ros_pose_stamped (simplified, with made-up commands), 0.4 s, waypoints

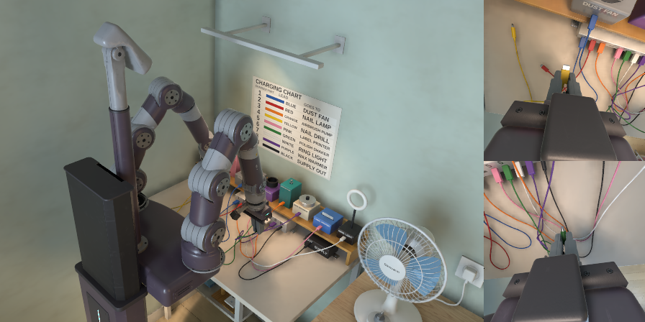R 352 -158 125, 21 2 -98, 0 -100 -2, 9. L 428 140 138, 26 3 -97, 6 -100 -1, 15. Base. Camera -642 -956 1154, 64 57 -51, 69 -73 4
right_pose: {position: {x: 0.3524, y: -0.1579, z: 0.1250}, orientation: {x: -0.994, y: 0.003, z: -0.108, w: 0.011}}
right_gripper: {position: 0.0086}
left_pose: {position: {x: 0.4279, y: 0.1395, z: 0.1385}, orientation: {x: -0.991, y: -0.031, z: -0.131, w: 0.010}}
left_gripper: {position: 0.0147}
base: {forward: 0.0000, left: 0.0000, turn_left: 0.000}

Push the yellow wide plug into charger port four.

right_pose: {position: {x: 0.3526, y: -0.1577, z: 0.1249}, orientation: {x: -0.994, y: 0.002, z: -0.108, w: 0.012}}
right_gripper: {position: 0.0000}
left_pose: {position: {x: 0.4354, y: 0.0464, z: 0.1225}, orientation: {x: -0.991, y: -0.009, z: -0.130, w: 0.003}}
left_gripper: {position: 0.0000}
base: {forward: 0.0001, left: 0.0000, turn_left: 0.000}
